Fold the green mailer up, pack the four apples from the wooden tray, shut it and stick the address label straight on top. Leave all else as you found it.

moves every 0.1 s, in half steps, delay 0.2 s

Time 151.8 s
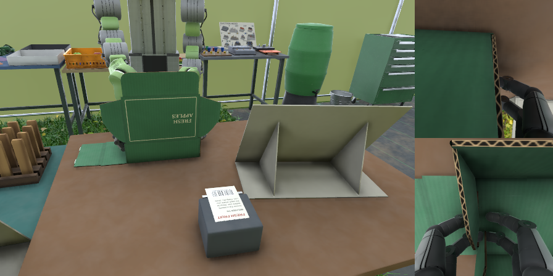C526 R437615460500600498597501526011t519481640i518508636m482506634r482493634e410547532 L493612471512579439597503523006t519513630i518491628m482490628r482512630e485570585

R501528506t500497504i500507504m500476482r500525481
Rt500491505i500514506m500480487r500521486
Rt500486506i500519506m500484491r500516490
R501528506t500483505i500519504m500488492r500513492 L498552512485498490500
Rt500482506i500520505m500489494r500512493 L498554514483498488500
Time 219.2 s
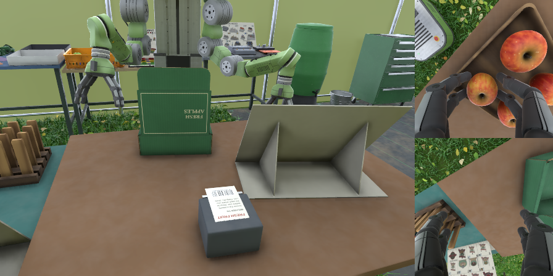C526 R409577476495594467599500485126t518426646i518574646m482574647r482426647e415551567 L584608528493599488587500451040t519527647i518471647m482462647r482530647e535565588

Lt500494500
L500492502t500494500
L500482502t500497499i500506499m500504500r500495499
L498466502t500494497i500514496m500512498r500489498
L498448502t500491496i500520494m500519497r500483496
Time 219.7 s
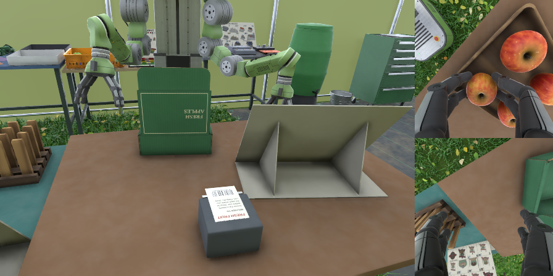C526 R409577476495594466599500485126t518426646i518574646m482574647r482426647e415551567 L584607528493599488587500451032t519519647i518471647m482462647r482530646e535564588

L498434502t500490495m500519496r500482495
L500426500t500490496i500516495m500517497
L500432502m500516497
L500458502
Lr500482495
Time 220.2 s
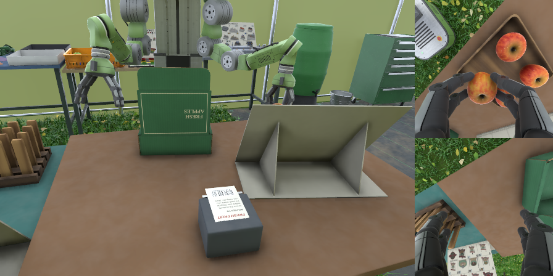C526 R408577476495594466599500485126t518426646i518574646m482574647r482426647e415551567 L584592528493599488587500451027t519518646i518475646m482465646r482529646e537555587

Lt499491497
L500498502
L483496494500498500500
L435490474500490500500
L389484454500484500500
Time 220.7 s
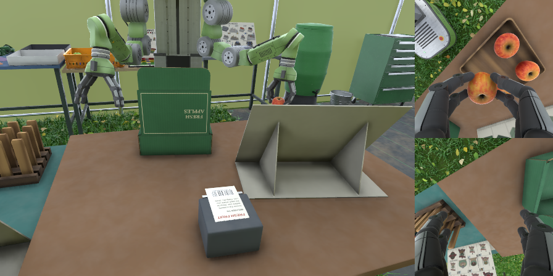C526 R409577476495594466599500485126t518426646i518574646m482574647r482426647e415551567 L582589527493599488588500452027t519518646i518475646m482465646r482529646e536553587

L368480445498482500500
L364480444498482500500
L366482443498480502500
L368484443498480502500
L368486443498480502500
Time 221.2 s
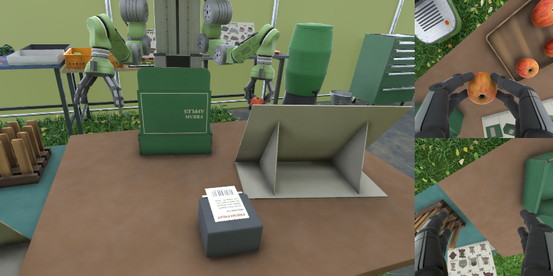C526 R408577476495594467599500485126t518426646i518574646m482574647r482426647e415551567 L552585514496599486594499466027t519518646i518475646m482465646r482529646e524551588

L368488443498482502500
L366492441498482504500
L367496439498482504500
L367500439498480502500
L369500439498480502500
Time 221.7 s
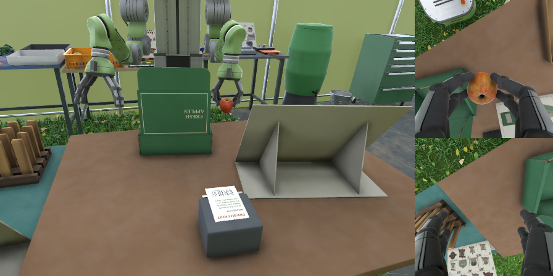C526 R408577476495594466599500485126t518426646i518574646m482574647r482426647e415551567 L517583498498599485598499483027t519518646i518475646m482465646r482529646e516548580

L369500439498480502500
L369498439496482501500
L371500439496482501500
L379506440496482501500
L401522441496486501500
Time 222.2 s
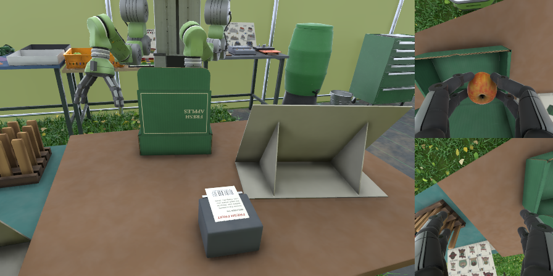C526 R408578476495594466599500485126t518426646i518574646m482574647r482426647e415551567 L480584480501599484600499502027t519518646i518475646m482465646r482529646e502542564

L424540444496490501500
L456562452
L480574463
L495576475
L500564486
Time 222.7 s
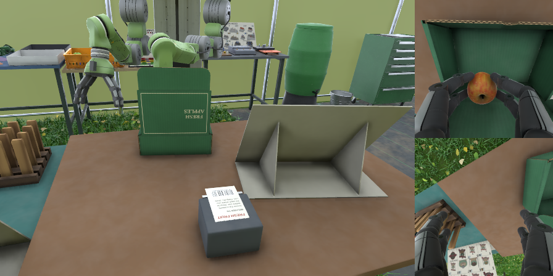C526 R408578476495594466599500485126t518426646i518574646m482574647r482426647e415551567 L466599468502599484600499508027t519518646i518475646m482465646r482529646e492540551

L501550494498500502500
L502536498
L502518500
Lt500492497i500514496e504538502
hold
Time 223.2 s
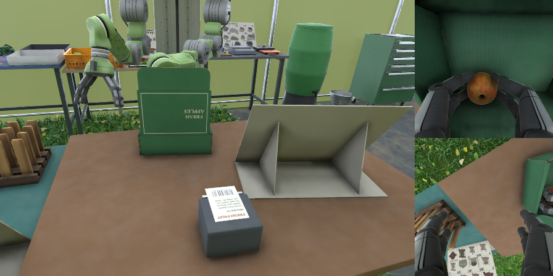C526 R408577477495594466599500485126t518426646i518574646m482574647r482426647e415551567 L465607466502598483600500508027t519518646i518475646m482465646r482528646e492544549

hold
hold
L502500500500500500500
hold
hold
L502500502
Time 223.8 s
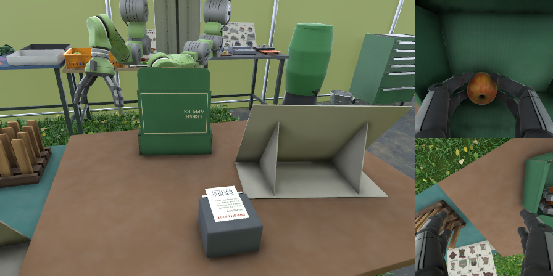C526 R408578476495594466599500485126t518426646i518574646m482574647r482426647e415551567 L465607466502598482600500508027t519518646i518475646m482465646r482528646e492545549

hold
L502498502
hold
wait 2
Lt500493498i500514497r500483495
Lt500497499i500507499m500508499r500492498
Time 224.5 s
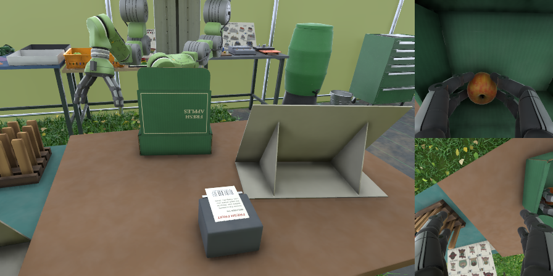C526 R408578476495594467599500485126t518426646i518574646m482574647r482426647e415551567 L465607466502598483600500508027t519518646i518475646m482465646r482528646e492545549

Lt500501500i500501500m500500501r500500501
Li500499500m500499500r500501500
Lt500501500i500498500m500498500r500501500
Lt500502500i500498500m500498500r500501500
Lt500503500i500497500m500497500r500503500
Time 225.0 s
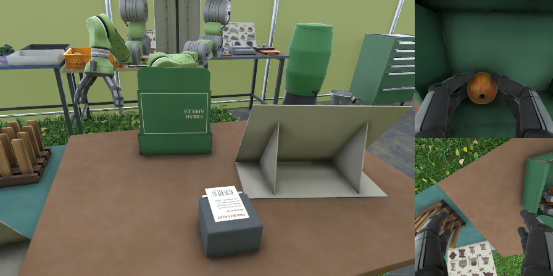C526 R408578476495594466599500485126t518426646i518574646m482574647r482426647e415551567 L465607466502598482600500508031t519520646i518473647m482463647r482531646e492545549

Lt500516500i500490500m500491500r500510500
Lt499520500i500483499m500486499r500515500
Lt499521501i500482500m500484500r500517501
Li500489500m500490500r500510500
Lm500497500r500503500
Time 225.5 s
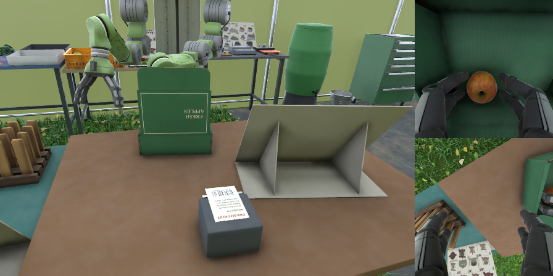C526 R408578476495594467599500485126t518426646i518574646m482574647r482426647e415551567 L465607466502598483600500508065t518540646i518459646m482450647r482544647e492545549

Lm500502500
L501502504m500504500r500498500
L503508504m500504500
L503504504m500505500r500499500
L503496504m500505500
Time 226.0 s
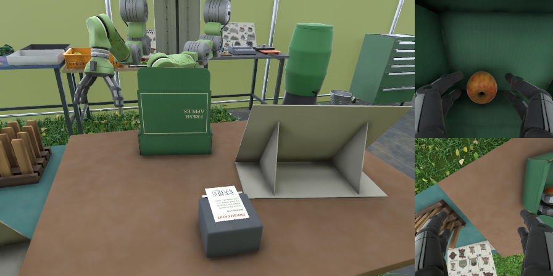C526 R408578476495594467599500485126t518426646i518574646m482574647r482426647e415551567 L465608466502598483600500508075t518545647i518454647m482449647r482547647e492545549

L502476502
L502458502m500502500
L503434508
L506420517
L508414531
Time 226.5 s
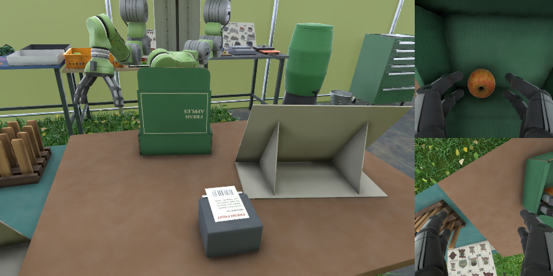C526 R408578476495594467599500486126t518426646i518574646m482574647r482426647e415551567 L466598467501598482600500508075t518546647i518454647m482453647r482546647e492543550

L512418548502500500500
L543436558
L589458562
L623474564504502501500
L635478564
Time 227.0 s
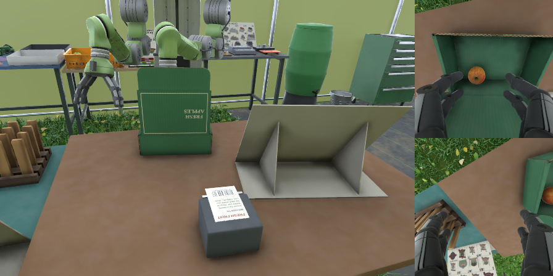C526 R408578476496594467599500486126t518426646i518574646m482574647r482426647e415551567 L478582480501598482600500508075t518546647i518454647m482453647r482546647e499540561

L635478564504502499500
L633480565
L631480565504502499500
L631480565
L633484563504502499500
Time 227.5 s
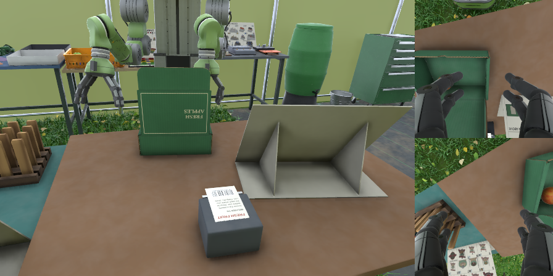C526 R408577476495594467599500486126t518426646i518574646m482574647r482426647e415551567 L512576496500598483600501505075t518546647i518454647m482453647r482546647e513544577

L633490563
L633502561
L631514561502502498500
L632524559
L632530559504502499500
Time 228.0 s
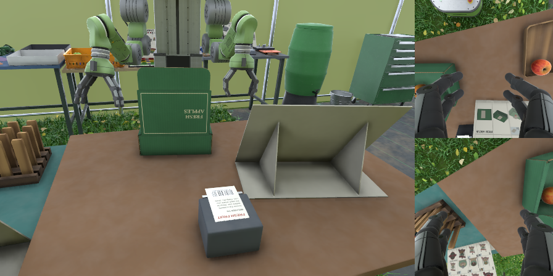C526 R408577476495594467599500486126t518426646i518574646m482574647r482426647e415551567 L543576510500599484600501504075t518546647i518454647m482453647r482546647e522549585

L632532559
L632532559
L632532559
L632532559500502498500
L632532559e555504499
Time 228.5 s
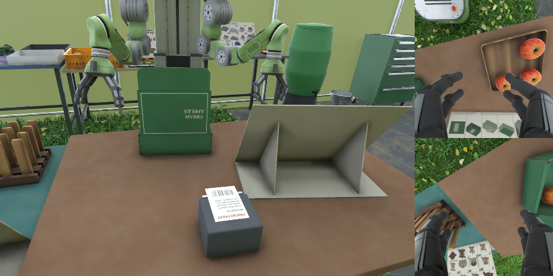C526 R408577476495594466599500486126t518426646i518574646m482574647r482426647e415551567 L577584524499599485600501503075t518546647i518454647m482454647r482546647e533554587

L632534559502502496500
L599524547
L547512524
hold
hold
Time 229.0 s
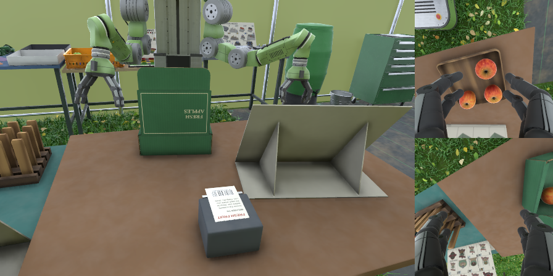C526 R409577476495594466599500486126t518426646i518574646m482574647r482426647e415551567 L604591536499599486600501501075t518546647i518454647m482454647r482546647e545555587

hold
hold
hold
L498498502
hold
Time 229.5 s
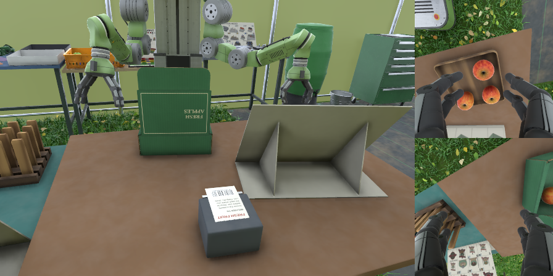C526 R409577476495594466599500486126t518426646i518574646m482574647r482426647e415551567 L603591536500599486600500501075t518546647i518454647m482454647r482546647e545555587

hold
L498498502500496500500
L498498500500472500500
L496498498500444500500
L494498497500430500500
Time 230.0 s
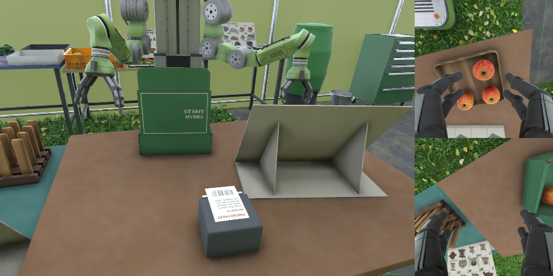C526 R409577476495594466599500485126t518426646i518574646m482574647r482426647e415551567 L603591536502599487599500515075t518546647i518454647m482454647r482546647e544555587

L494498497500428500500
L495498495500428500500
L495498495500432500500
L496498498498458498500
hold
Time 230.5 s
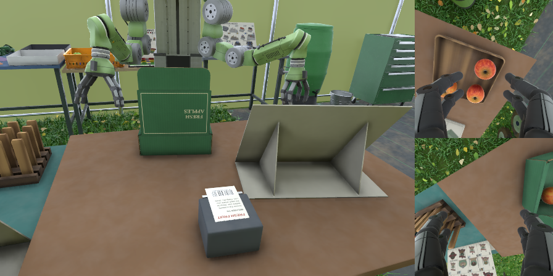C526 R409577476495594466599500485126t518426646i518574646m482574647r482426647e415551567 L602590534509599490575500567075t518546647i518454647m482454647r482546647e541553587

L500500502500498500500
L500498502
hold
L499502504t500499500i500503500m500503500r500498500
L501526506t500496500i500505500m500505500r500495500
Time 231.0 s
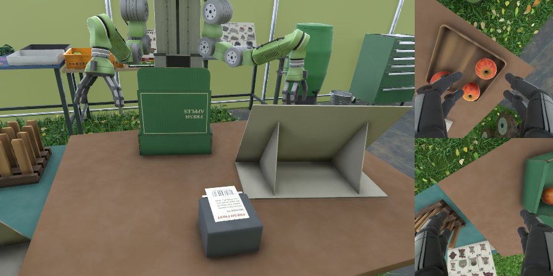C526 R409577476495594466599500485126t518426646i518574646m482574647r482426647e415551567 L602590534510599490570500572075t518546647i518454647m482454647r482546647e540553587

L503550506
L501560504t500496500i500505500m500505500r500495500
L500556502t500496500i500505500m500505500r500495500
L498546502t500496500i500505500m500505500r500495500
L498534502t500495500i500505500m500505500r500495500
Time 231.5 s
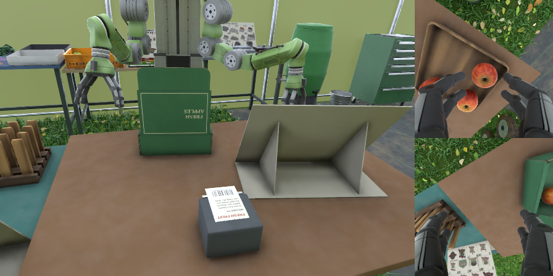C526 R409577476495594466599500486126t518426646i518574646m482574647r482426647e415551567 L603602535510599491570500572064t518541647i518460647m482460647r482541647e539559588

L498520502t500495500i500505500m500505500r500495500
L500512502t500495500i500505500m500505500r500495500
Lt500494500i500505500m500505500r500495500
Lt500494500i500505500m500505500r500495500
L498498502t500494500i500505500m500505500r500495500
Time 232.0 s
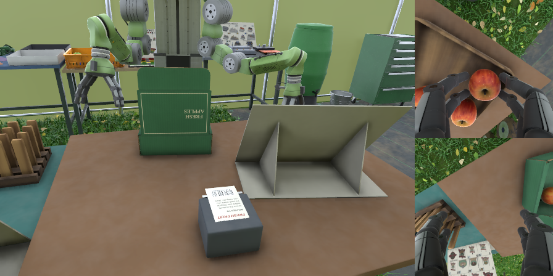C526 R409577476495594466599500485126t518426646i518574646m482574647r482426647e415551567 L603608535510599491570500572050t518533647i518467647m482467647r482534647e539561589

Lt500499500i500501500m500505500r500495500
Lt500500499m500505500r500495500
Lt500498499m500501500r500499500
Lt500492498i500508498m500507498r500493498
L500496502t500488497i500515496m500513496r500487496
L500484502t500485497i500519495m500518495r500482495
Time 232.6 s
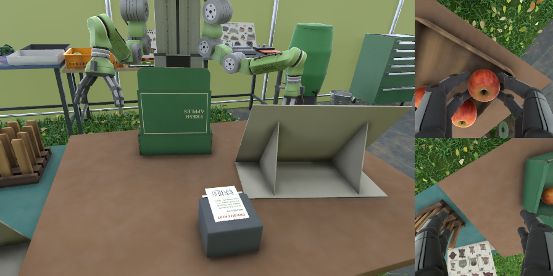C526 R409577476495594466599500485126t518426646i518574646m482574647r482426647e415551567 L603608535510599490570500572046t518530647i518469647m482471647r482529647e538561589

L498470502
L498452502t500487497r500484496
L498436502r500485496
L500424502
L500428502
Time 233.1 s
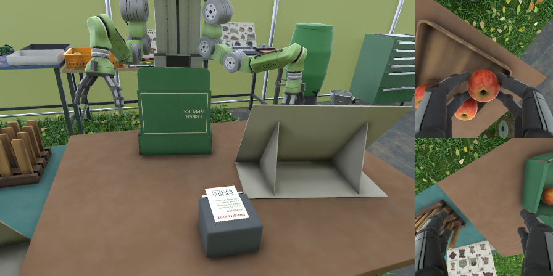C526 R409577476495594466599500485126t518426646i518574646m482574647r482426647e415551567 L603599535510599490570500572042t518528647i518470646m482472646r482527646e539557588

L500452502
hold
hold
hold
L446490479500508500500e476508499
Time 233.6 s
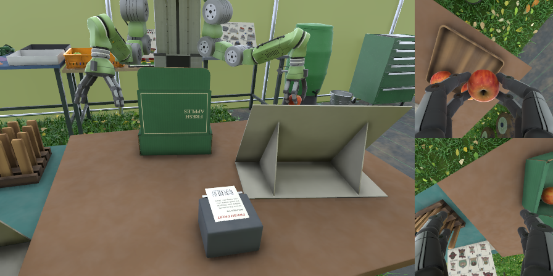C526 R409577476495594466599500485126t518426646i518574646m482574647r482426647e415551567 L603589535510599490570500572042t519528647i518470646m482472646r482527646e540552587

L393482456500516500500
L366478447498522500500e445508505
L366478447498522500500
L368480447500522502500
L368480447500522502500
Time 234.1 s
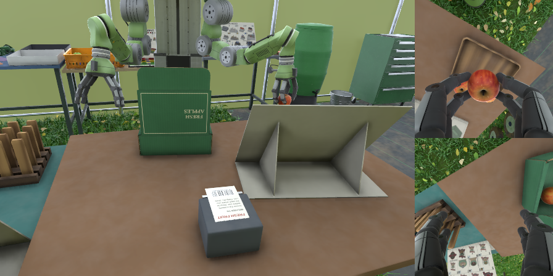C526 R408578476495594466599500485126t518426646i518574646m482574647r482426647e415552567 L583586526510599489577500563042t519528647i518470646m482472646r482527646e530554589

L368480447500522502500
L368480447498522502500
L368480447498522502500
L368480447498522502500
L366478445500522502500
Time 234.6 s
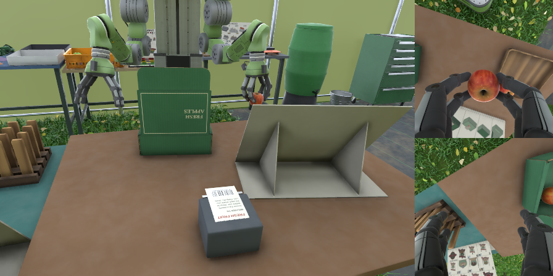C526 R409577476495594467599500485126t518426646i518574646m482574647r482426647e415552567 L549581512508599487588499547042t519528647i518470646m482472646r482527646e521551587

L366478445500522502500
L368478447498522502500
L368480447498520502500
L370482445498520502500
L374490444498522502500
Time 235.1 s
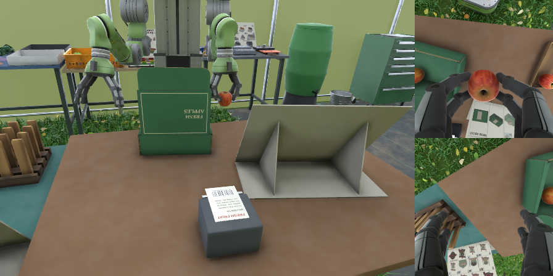C526 R408578476495594467599500485126t518426646i518574646m482574647r482426647e415552567 L515576498506599485595499530042t519528647i518470646m482472646r482527646e513545576

L391510436496522501500
L414534429496520501500
L447560427498516502500
L475576430498512502500
L495586445496508501500
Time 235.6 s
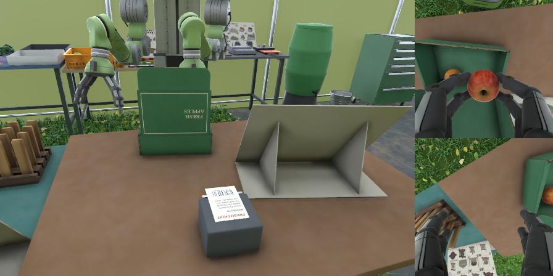C526 R408578476495594466599500485126t518426646i518574646m482574647r482426647e415552567 L487580481503599484599499513042t519528647i518470646m482472646r482527646e503544560

L507586461
L511578475
L508564485
L505552495
L502538498
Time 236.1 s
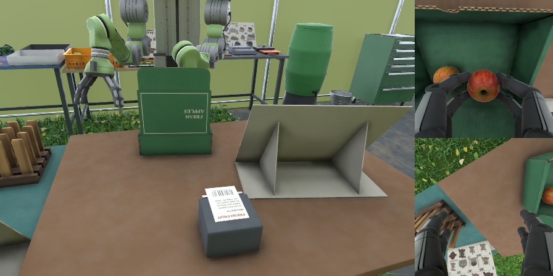C526 R408577476495594466599500485126t518426646i518574646m482574647r482426647e415552567 L487603468502599484600499508042t519528647i518470646m482472646r482527646e502551553

L502522500
hold
hold
Lt500491498i501514497m501513497r501489497
Lt500497499i500505499m500505499r500496499
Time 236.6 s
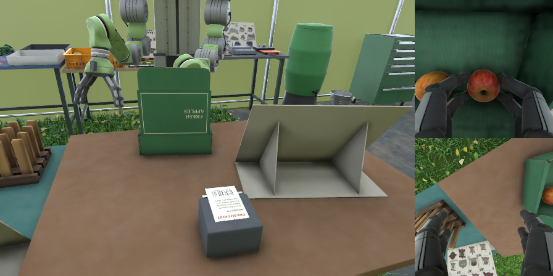C526 R408577476495594466599500485126t518426646i518574646m482574647r482426647e415552567 L487608468502599483600500508042t519528647i518470646m482472646r482527646e503553554

Lt500501500i500499500m500499500r500501500
Lt500501500r500501500
Lt500502500i500498500m500498500r500501500
Lt500502500i500498500m500498500r500502500
Lt500506500i500494500m500494500r500506500
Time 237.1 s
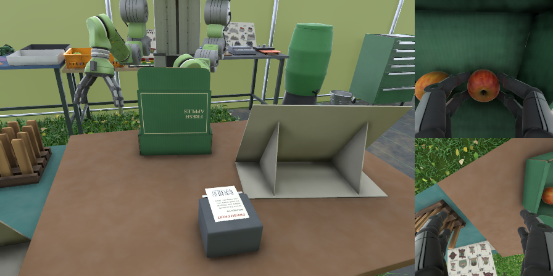C526 R408578476495594467599500485126t518426646i518574646m482574647r482426647e415552567 L487608468502599483600500508046t519530647i518468646m482470646r482529646e503553554

Lt500511500i500489500m500488500r500514500
Lt500514500i500485500m500485500r500516500
Li500490500
Li500495500
hold
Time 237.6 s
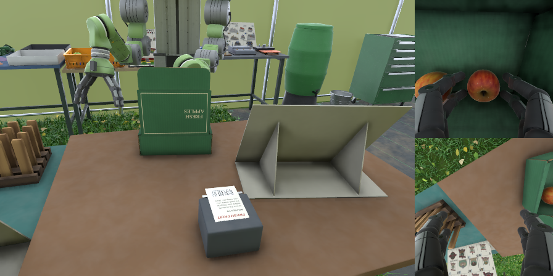C526 R408578476495594466599500485126t518426646i518574646m482574647r482426647e415552567 L487608468502599483600500508074t519545647i518454646m482456647r482544646e503553554

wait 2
L502496502
L502492502
L500486502
L500468502
L499448504
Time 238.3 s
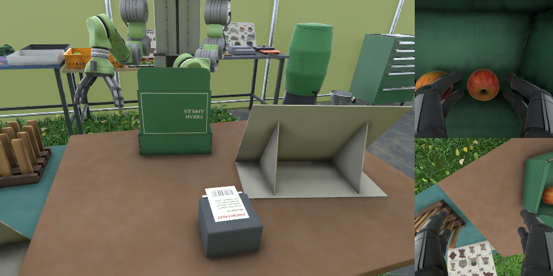C526 R408578476495594467599500485126t518426646i518574646m482574647r482426647e415552567 L487607468502598483600500508076t519546647i518454646m482454646r482546646e503553554

L497428512
L493416523
L487416537
L483424552
L497452586502508500500
